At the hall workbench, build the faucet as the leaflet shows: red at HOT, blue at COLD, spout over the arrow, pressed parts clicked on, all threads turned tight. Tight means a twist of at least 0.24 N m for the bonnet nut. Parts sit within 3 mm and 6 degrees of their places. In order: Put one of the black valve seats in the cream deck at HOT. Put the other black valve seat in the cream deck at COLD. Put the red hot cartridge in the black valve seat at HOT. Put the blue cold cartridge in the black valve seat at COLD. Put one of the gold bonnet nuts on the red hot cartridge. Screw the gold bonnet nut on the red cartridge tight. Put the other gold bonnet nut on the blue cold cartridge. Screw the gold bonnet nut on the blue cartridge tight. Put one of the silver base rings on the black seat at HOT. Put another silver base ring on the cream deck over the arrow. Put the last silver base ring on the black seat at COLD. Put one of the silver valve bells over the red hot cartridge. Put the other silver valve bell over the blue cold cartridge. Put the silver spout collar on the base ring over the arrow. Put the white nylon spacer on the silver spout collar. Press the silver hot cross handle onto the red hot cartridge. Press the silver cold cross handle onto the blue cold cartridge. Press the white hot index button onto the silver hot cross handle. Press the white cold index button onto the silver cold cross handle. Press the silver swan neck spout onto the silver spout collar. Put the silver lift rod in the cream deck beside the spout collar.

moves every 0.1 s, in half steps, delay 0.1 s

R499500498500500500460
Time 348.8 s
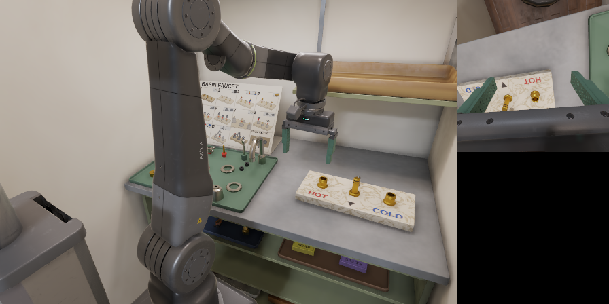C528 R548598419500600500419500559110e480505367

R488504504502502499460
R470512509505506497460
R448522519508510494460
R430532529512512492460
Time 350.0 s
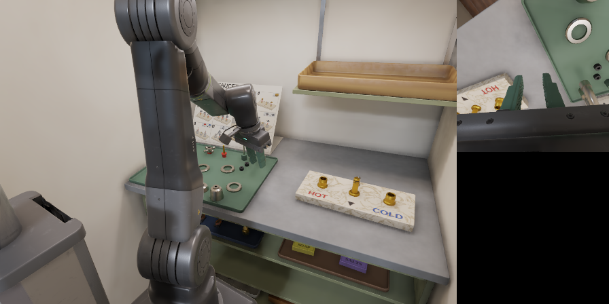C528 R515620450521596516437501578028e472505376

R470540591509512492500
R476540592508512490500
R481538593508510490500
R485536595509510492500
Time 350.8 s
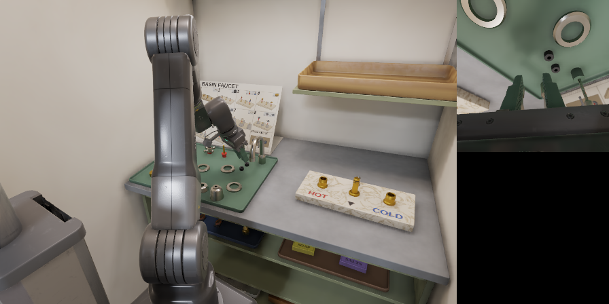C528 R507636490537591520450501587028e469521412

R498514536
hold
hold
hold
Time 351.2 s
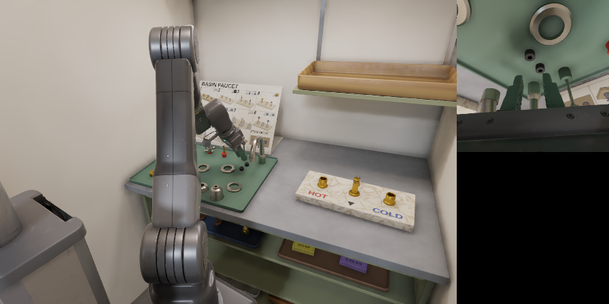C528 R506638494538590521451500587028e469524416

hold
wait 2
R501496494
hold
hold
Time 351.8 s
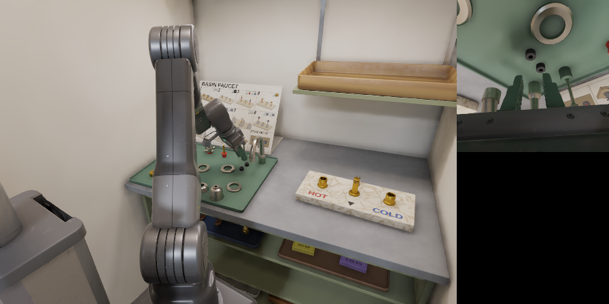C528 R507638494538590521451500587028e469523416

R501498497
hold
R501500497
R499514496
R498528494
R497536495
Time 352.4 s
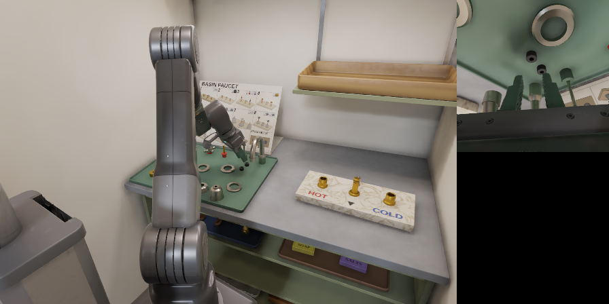C528 R506641494538590521451500587028e469525418

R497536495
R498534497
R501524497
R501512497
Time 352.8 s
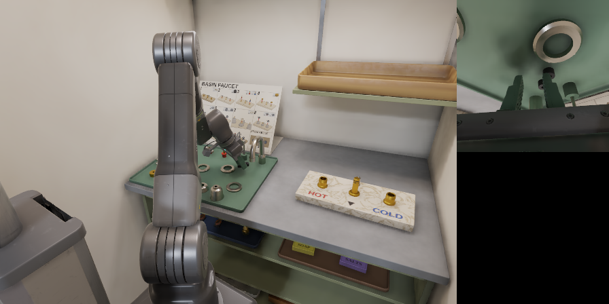C528 R506649494538590521451500587028e469528422

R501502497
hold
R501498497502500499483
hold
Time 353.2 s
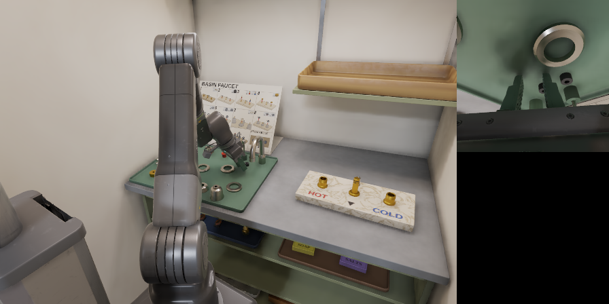C528 R506649494539590521451500587028e469528422

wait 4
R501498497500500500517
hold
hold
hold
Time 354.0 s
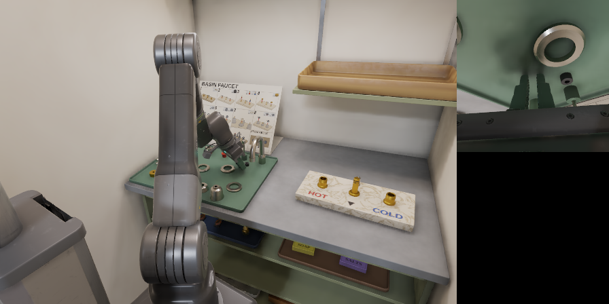C528 R506649493539590521451500587011e469528422

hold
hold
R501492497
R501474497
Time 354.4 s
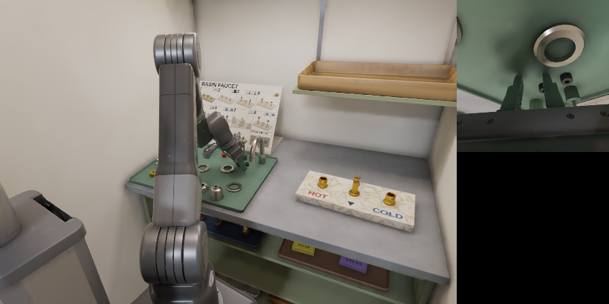C528 R506649493539590521451500587028e469528422

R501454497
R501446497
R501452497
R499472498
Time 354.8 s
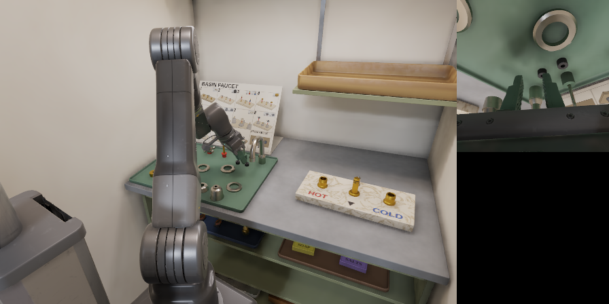C528 R506639493539590521451500587028e469524416

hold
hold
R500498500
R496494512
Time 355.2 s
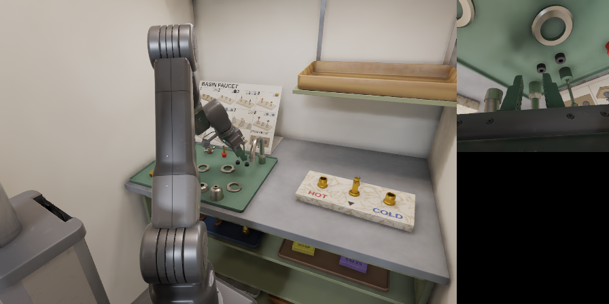C528 R506638494539590521451500587028e469523415

R493492529
R487506548
R482522559
R488540542
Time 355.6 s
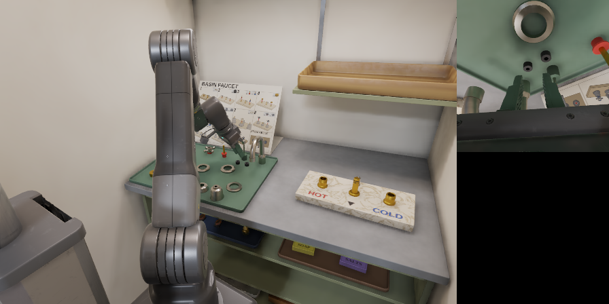C528 R503640504539590521451501587028e467528422

R495546518
R499540503
R501530497
R501516497
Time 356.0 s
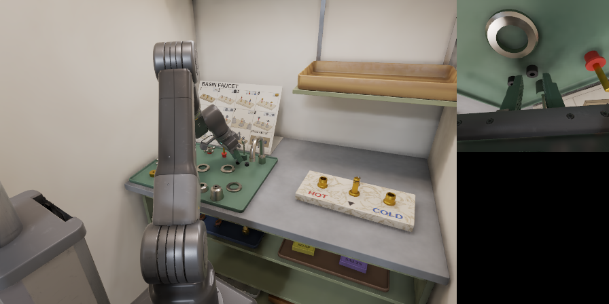C528 R503649506539590521451500587028e467534428

hold
hold
R499498498501500502483
hold
R501498497500500500500
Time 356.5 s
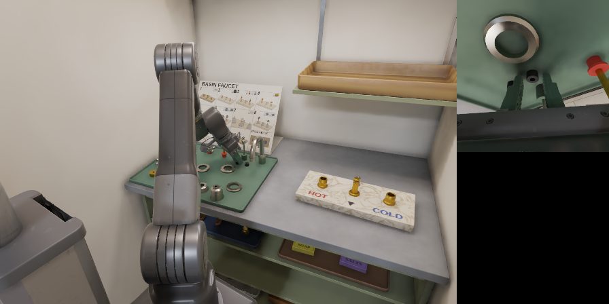C528 R502649506538590521451500587028e467534428

hold
hold
hold
hold
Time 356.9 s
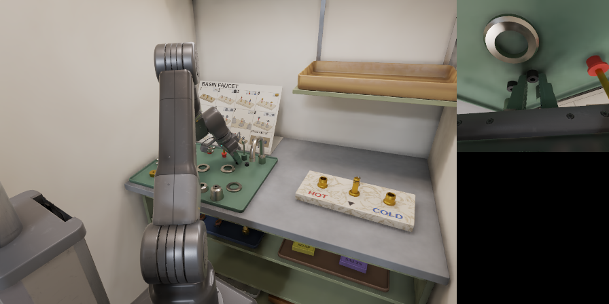C528 R503649506538590521451500587016e467534428

hold
R501474497
R500448493
R501424477
R503408462500498500500
R504402449500496500500
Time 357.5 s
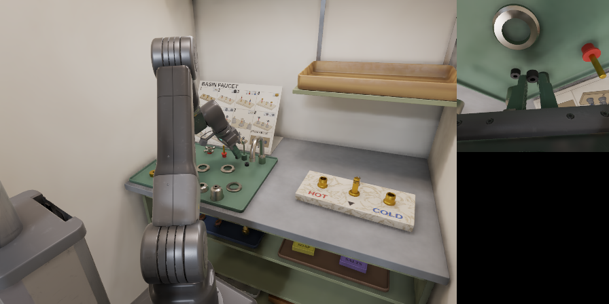C528 R503637503538590522451500587016e467525418

R504406442500494500500
R509410436500494500500
R517414433499494498500
R533428428497490499500
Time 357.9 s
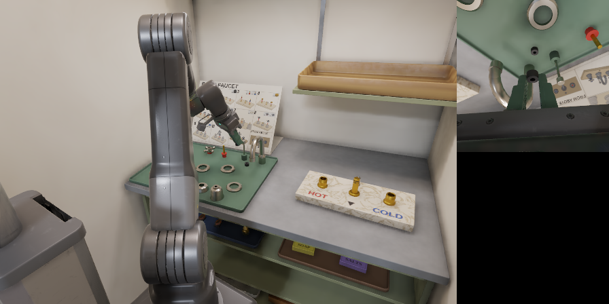C528 R504617491537590524447499585016e468513399

R551442426498488501500
R565460426500486500500
R575476426500484500500
R583490430500482500500
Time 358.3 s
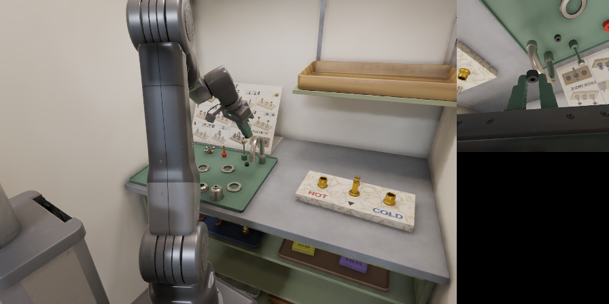C528 R515606475535590527439500579016e472507382

R586496434500482500500
R586498434499482498500
R586500434499482498500
R586500434499482498500
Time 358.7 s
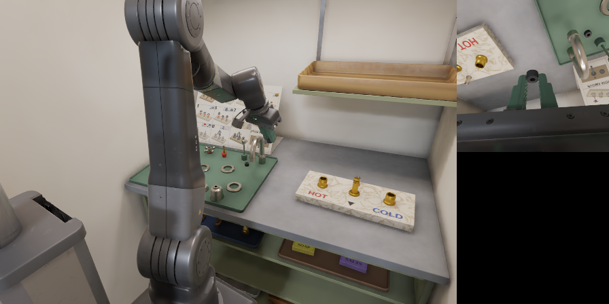C528 R534605460530590532428500570016e476505374

R585502437499482498500
R587516447499484498500
R589532460500484500500
R584556484500486500500
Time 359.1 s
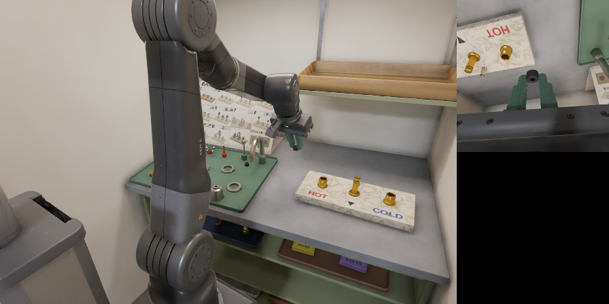C528 R553608448526590535420500560016e483506374

R574572505499488498500
R562582520499492498500
R553580524501494497500
R538568520
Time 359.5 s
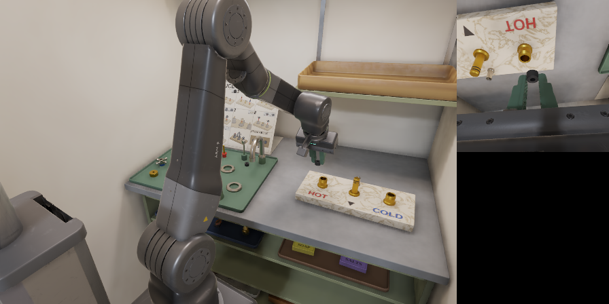C528 R569624449523590537415500553016e498513387

R521550512500498500500
R508526504
hold
hold
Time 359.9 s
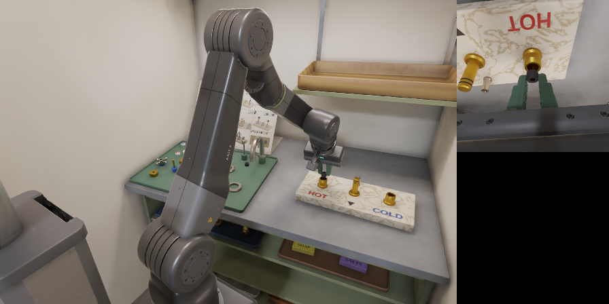C528 R573633452523590537415500552016e503517392

hold
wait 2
R497498499
R497498502
hold
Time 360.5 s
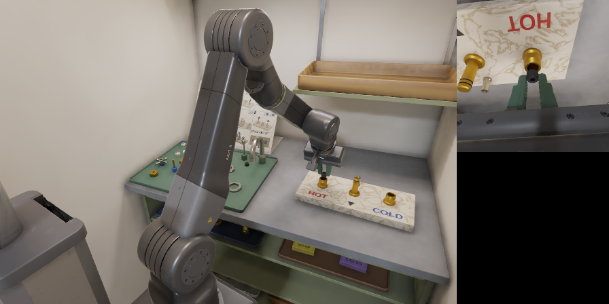C528 R573633452523590537415500552016e503517392

hold
hold
R498508497
R498516497
R499514498
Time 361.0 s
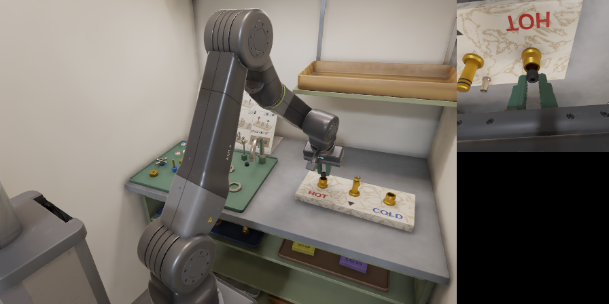C528 R573635452523590537415500552016e504518393

R500506500
R497500499
hold
R498498497
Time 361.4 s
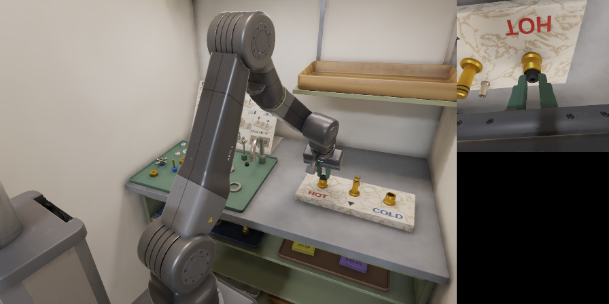C528 R573636452523590537415500552016e504518393

R498500497
R501500497
hold
R500500500
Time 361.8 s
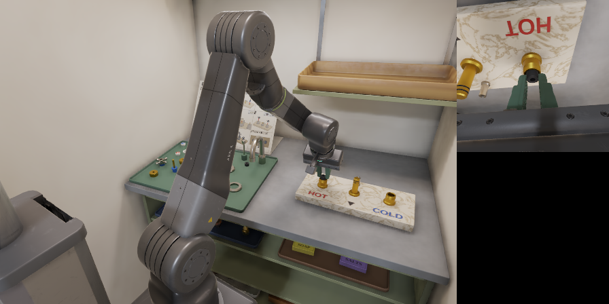C528 R573636452523590537415500552016e504518393

R499502503
R498502501
R499502498
R498500497
